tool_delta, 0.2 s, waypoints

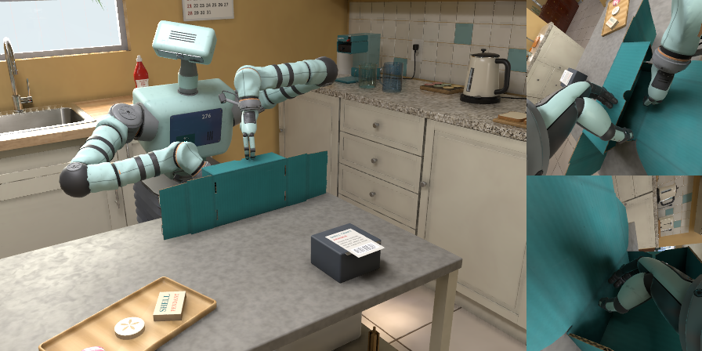R -122 587 1343, 27 88 -39, 80 2 60, 30, tips 13 18 105, 18 60 106, 3 61 105. L -58 429 1395, -4 97 25, -13 -25 96, 52, tips 12 -7 105, 17 -70 105, 3 -72 105. Base. Camera 605, -1 34 94, 100 3 0

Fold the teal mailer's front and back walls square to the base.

R506500511502501499507t500500500i507515501m500499500 L499497503499500500505t500500500i500493500m500498501 B500500500
